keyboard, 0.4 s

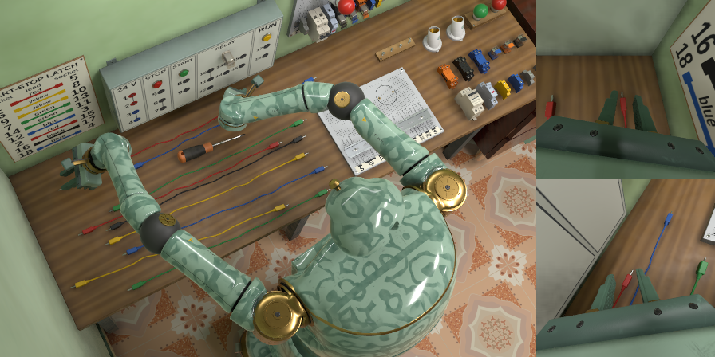R 119 1745 871, 26 74 62, 92 0 -38, 37. L -367 1746 603, -66 74 -14, -21 0 98, 27. Base. Camera 2606, 9 94 34, 100 -10 0

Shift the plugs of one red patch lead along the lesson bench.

R> a1 f31 w12 e1 L> a5 f31 w1 q1
